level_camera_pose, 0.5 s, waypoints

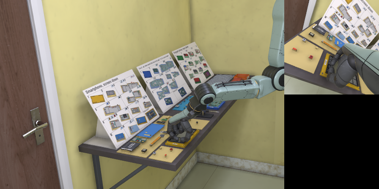R 114 636 1345, 1 100 0, -78 1 63, 0, tips 22 43 129, 24 69 131, 8 54 77, -14 52 68. Base. Camera 649, -2 29 96, 100 9 0
R529659586501600500422501563000t500500500i500500500m500500500r500500500 B500500500

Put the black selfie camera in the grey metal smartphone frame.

R529659586501600500422501563004t500497500i500504500m500498511r500497510
